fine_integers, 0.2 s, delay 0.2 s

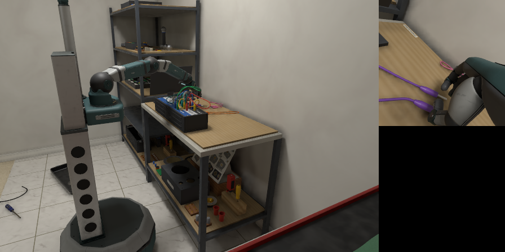R 784 365 848, 6 15 -99, 95 28 10, 11, tips 17 29 106, 18 65 108, 6 43 74. Base. Camera -73 -1338 1339, 40 85 -35, 91 -42 0
78363,36455,84764,-18379,-24832,-2470,1064,1730,2862,10610,1781,6511,10810,617,4340,7429,0,0,0

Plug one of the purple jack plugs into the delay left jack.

78312,36527,83751,-18383,-24838,-2488,658,1730,3162,10510,1781,6111,10610,617,4340,7329,6,0,-7
